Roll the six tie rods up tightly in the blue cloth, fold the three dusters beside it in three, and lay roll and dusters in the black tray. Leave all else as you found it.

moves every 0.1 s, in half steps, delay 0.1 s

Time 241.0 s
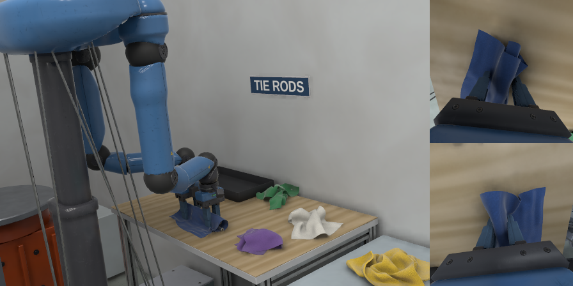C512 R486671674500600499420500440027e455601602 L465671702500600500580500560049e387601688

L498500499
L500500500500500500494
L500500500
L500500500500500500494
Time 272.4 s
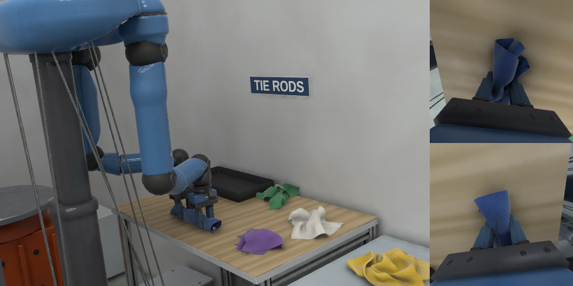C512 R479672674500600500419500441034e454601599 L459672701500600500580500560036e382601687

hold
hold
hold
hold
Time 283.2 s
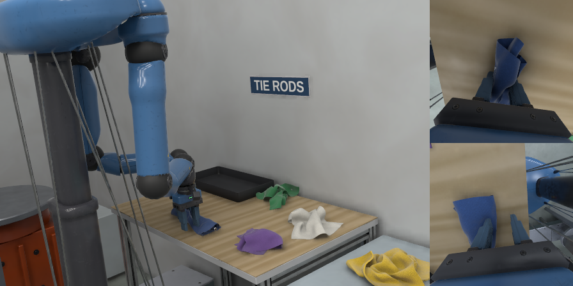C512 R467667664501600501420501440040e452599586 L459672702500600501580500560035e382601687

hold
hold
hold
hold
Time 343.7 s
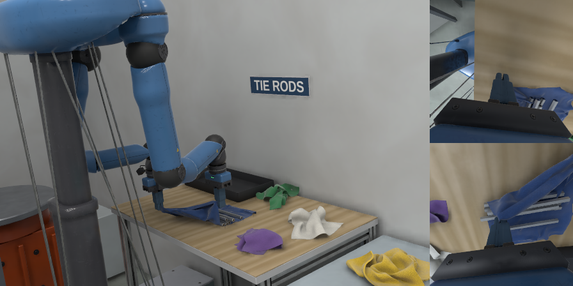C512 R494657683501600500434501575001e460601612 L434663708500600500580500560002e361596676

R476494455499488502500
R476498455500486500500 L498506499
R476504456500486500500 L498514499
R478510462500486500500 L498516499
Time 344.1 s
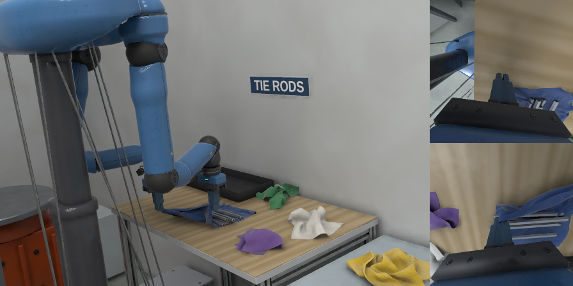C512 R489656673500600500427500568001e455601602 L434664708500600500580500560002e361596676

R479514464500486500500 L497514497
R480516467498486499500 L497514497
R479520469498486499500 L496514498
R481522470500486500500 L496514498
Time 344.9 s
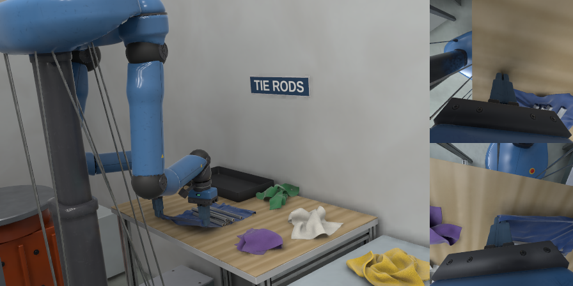C512 R480665659500600500414500551001e448599587 L433670707500600500580500560002e361596676

R485524474500490500500
R490522478500492500500
R493516482498496499527
R497510488
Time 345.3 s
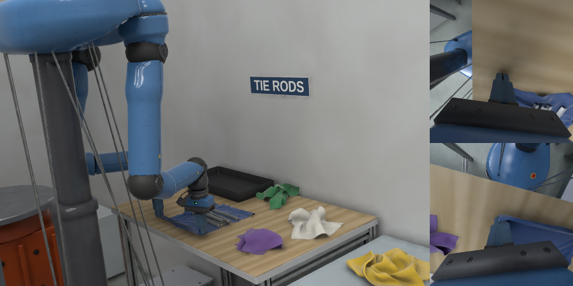C512 R477670655500600501411500546001e446598582 L434670707501600500580500560002e361596676

hold
R502500495
hold
L500500500
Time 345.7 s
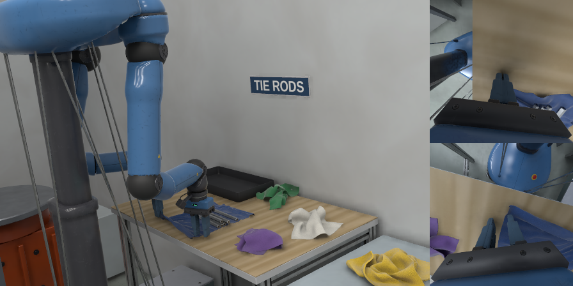C512 R477671654500600500411500545028e446598581 L433670708500600500580500560002e361596676

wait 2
R500498500
R503484499500492500500
R506468496500484500500
R511460496500478500500
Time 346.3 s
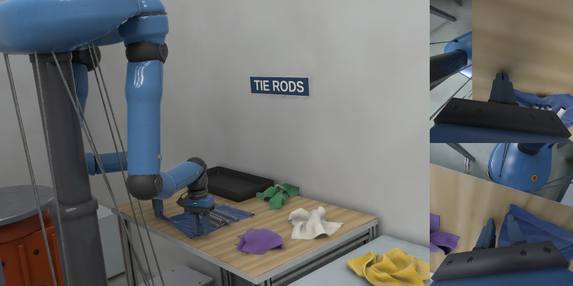C512 R477668653500600500409500541028e446598581 L433670708500600500580500560002e361596676

R514464498500474500504
R517474501504472502500
R520484504506468501509
R524492504506466501500
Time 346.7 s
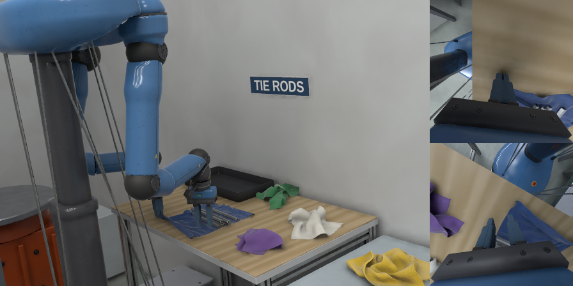C512 R481661653499600502402499522028e444598581 L433670708500600500580500560002e361596676

R528496506508466501509
R530498507508466501500
R530498507506464501505
R529498509506464501500
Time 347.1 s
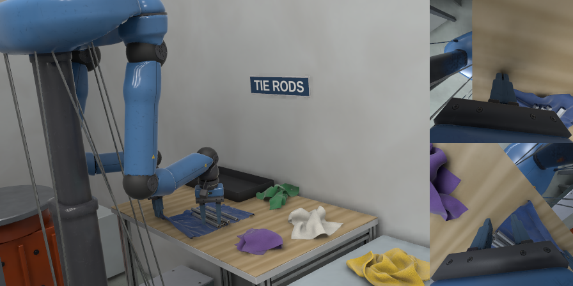C512 R487660655497600507400498495046e443598584 L433670708500600500580500560002e361596676

R529498509508466501505
R530496507508466501500
R529496504508466501504
R528498506508466501500
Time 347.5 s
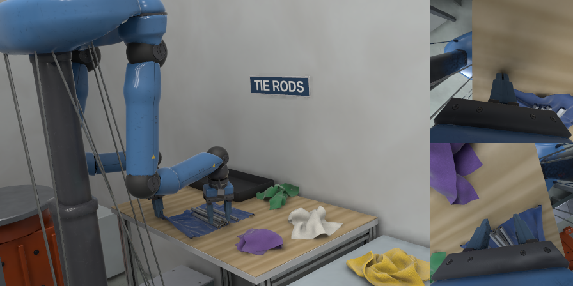C512 R493660656493599512405497468055e443599590 L433670708500600500580500560002e361596676

R528498506508464501505
R528498506506464501500
R528498506507470499500
R515498505504482500500
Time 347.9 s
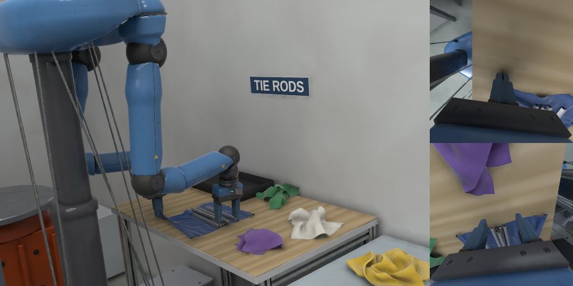C512 R500659658489598515417499444060e446600595 L433670708500600500580500560002e361596676

hold
hold
hold
R495514502494504495500
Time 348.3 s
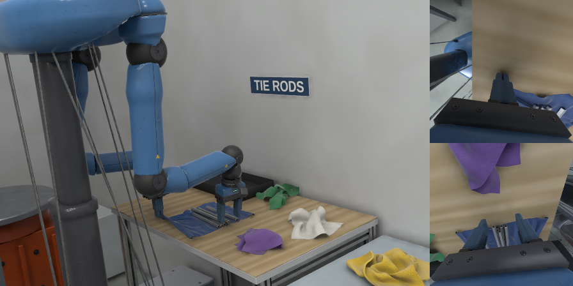C512 R501659658488598516420500440060e448601597 L433670708500600500580500560002e361596676

R490530507485506489500
R489538510482508487500
R489536510483508488500
R489530510487506490500
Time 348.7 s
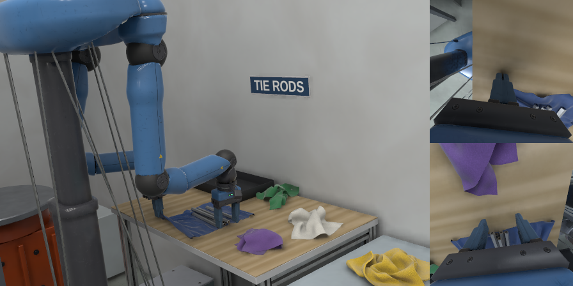C512 R499666660496600506417500444060e449601596 L433670708500600500580500560002e361596676

R489522510491506491500
R488516512
R487510514
R489504515
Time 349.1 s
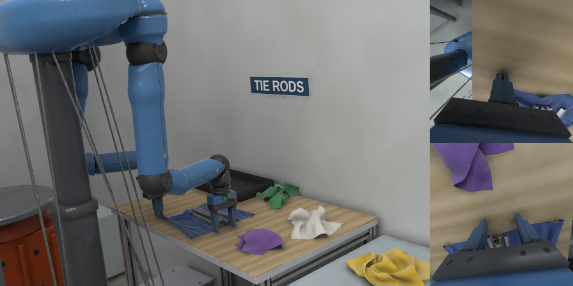C512 R496671662501600500415500447060e451601597 L433670708500600500580500560002e361596676

R492502514
R492500514
R492498514
R494496508
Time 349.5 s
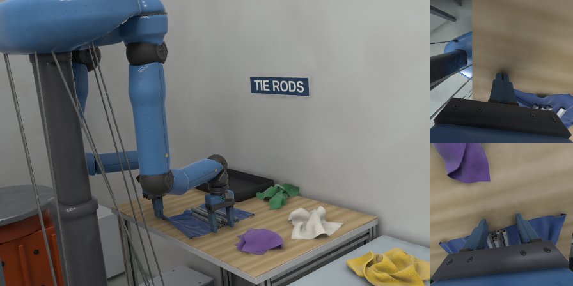C512 R494671665501600500415501447060e452601598 L433670708500600500580500560002e361596676

R499494502
R503490497
R504486495
R504474502
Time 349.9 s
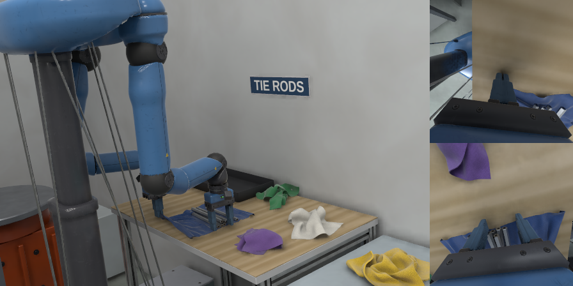C512 R494669666501600500415501447060e452601598 L433670708500600500580500560002e361596676

R502466514
R493470530
R481480542
R473492551
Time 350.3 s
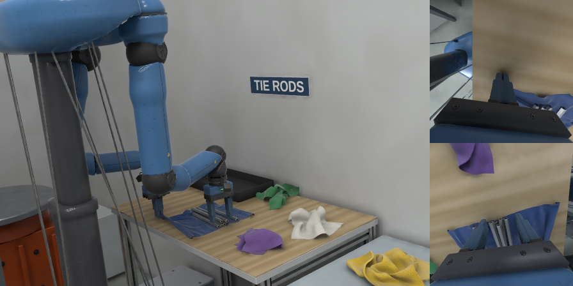C512 R494664669501600500415501447060e453601600 L433670707500600500580500560002e361596676

R470500557499500502503
R470500559
R469500556
R467502555
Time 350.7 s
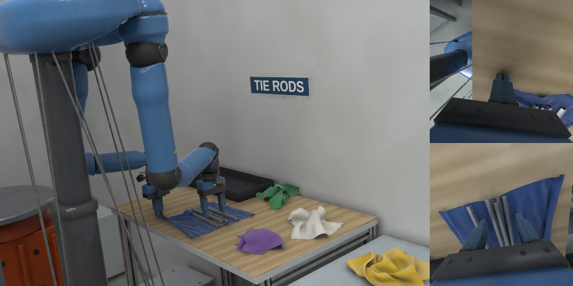C512 R487663683500600499415500447063e457601608 L433670708500600500580500560002e361596676

R469502554
R478508540
R487518525
R493524510
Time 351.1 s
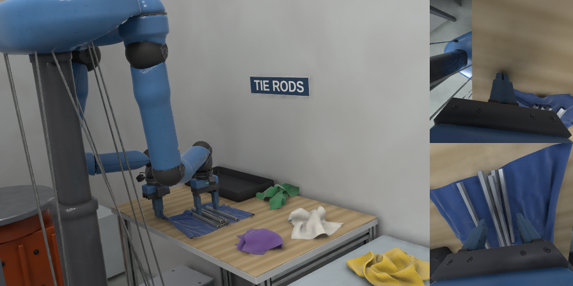C512 R481665693500600499415500447063e459600616 L433670708500600500580500560002e361596676

R498524504
R498524499
R499522502
R499514502
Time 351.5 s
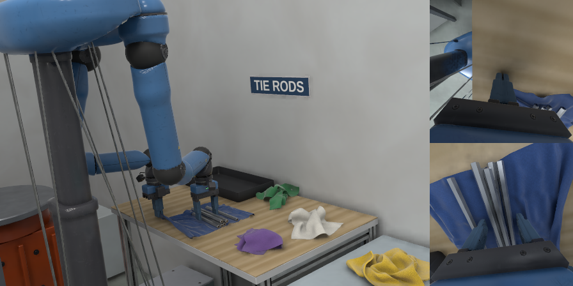C512 R480670694500600500415500447063e459600618 L433670708500600500580500560002e361596676

R500504500
hold
hold
R498500499500500500492
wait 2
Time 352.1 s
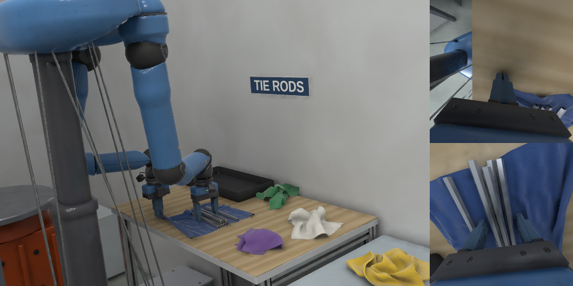C512 R480672694500600500415500447063e459600618 L433670708500600500580500560002e361596676

hold
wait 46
R500498500500500500493
hold
hold
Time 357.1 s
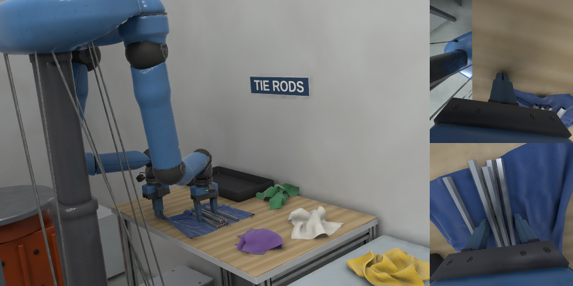C512 R480671694500600500415500447055e459600618 L433670708500600500580500560002e361596676

hold
hold
hold
R499500497500500500495
R497500497
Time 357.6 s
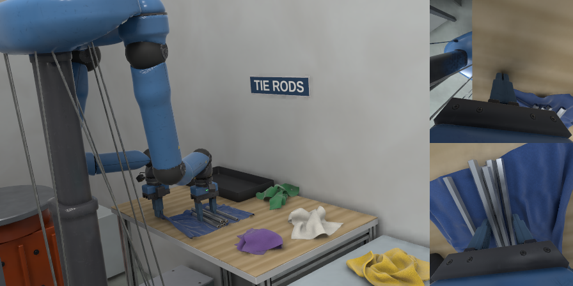C512 R480671694500600500415500447048e459600618 L433670708500600500580500560002e361596676

R497500497500500500496
R497500497
R496500498
hold
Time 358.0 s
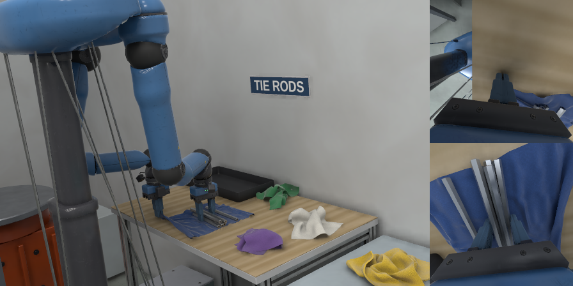C512 R480671693500600500416500446040e459600617 L433670708500600500580500560002e361596676

hold
R500500500500500500494
hold
R499500497
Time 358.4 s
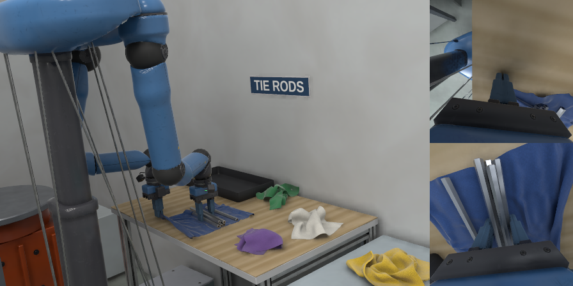C512 R479671693500600500416500446038e459600617 L433670708500600500580500560002e361596676

R499500497500500500494
hold
hold
hold
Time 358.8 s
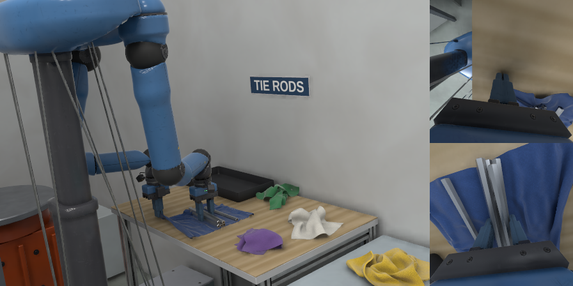C512 R479671693500600500416500446035e459600617 L433670708500600500580500560002e361596676

hold
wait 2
R502498496
R506498492
R507498490
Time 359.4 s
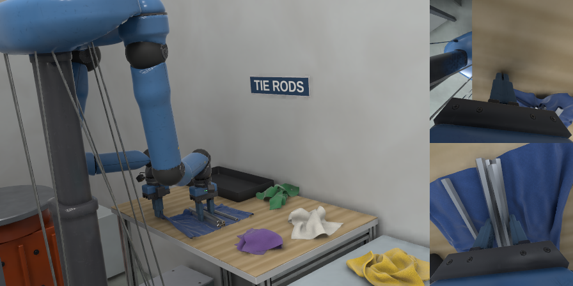C512 R479671693500600500416500446035e459600616 L433670708500600500580500560002e361596676

R508498488
R508498488
R507498490
R507498490
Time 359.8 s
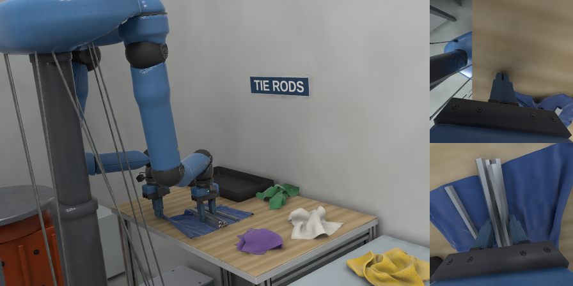C512 R481671690500600500416500446035e459600614 L433670708500600500580500560002e361596676

R507496490
R507496490
R507498490
R505498494
